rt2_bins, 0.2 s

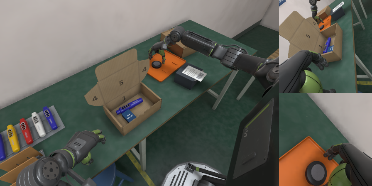R 580 -474 801, -2 0 -100, 100 -6 -2, 77, tips 15 1 125, 24 92 126, 7 92 125, -10 40 66, -22 39 60. L 483 178 897, 7 -14 -99, -16 98 -14, 55, tips 15 -12 124, 24 -82 126, 6 -82 125, -10 -41 66, -22 -39 60. Base. Camera 235 261 1445, 35 -53 -77, -85 -52 -3

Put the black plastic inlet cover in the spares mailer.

0 128 128 116 128 128 128 53 128 128 128 128 128 128 128 128 128 128 128 128 128 128 128 128 128 128 128 128 128 108 128 128 128 128 128 128 128 128 128 128 128 128 128 128 128 128 128 128
